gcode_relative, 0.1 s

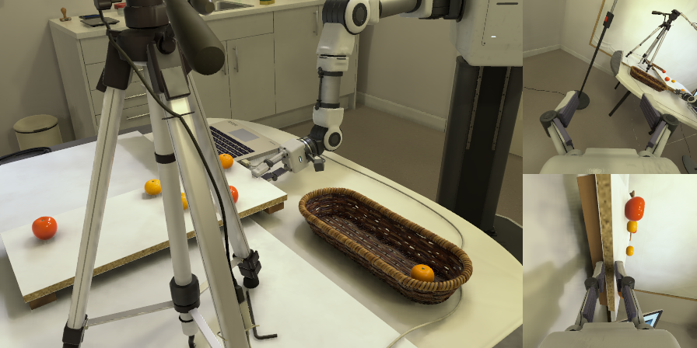R 590 -680 61, 66 -71 -25, 17 -18 97, 17. L 581 325 189, 78 -62 -13, -53 -75 41, 96. Camera 1636 -461 612, -87 -18 -45, -18 98 -4

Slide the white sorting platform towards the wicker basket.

T1 G91 G1 X-11.9 Y11.8 Z-1.4 A0.0 B0.0 C0.0 S9.0
